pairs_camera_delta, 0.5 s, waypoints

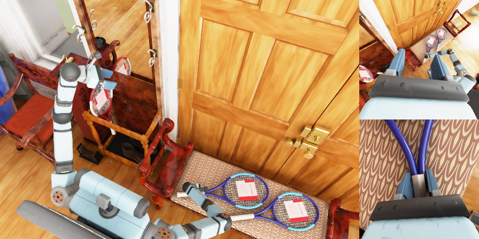R 168 543 1996, 65 40 65, 8 82 -57, 33. L -302 -174 1184, 77 9 63, 35 77 -53, 60. Camera 2440, 2 -57 -82

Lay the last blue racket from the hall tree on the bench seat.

R: position x=+0 y=-1 z=-1 rotation rx=+0.1 ry=+0.9 rz=-0.6 grip=+37 | L: position x=+0 y=+0 z=+0
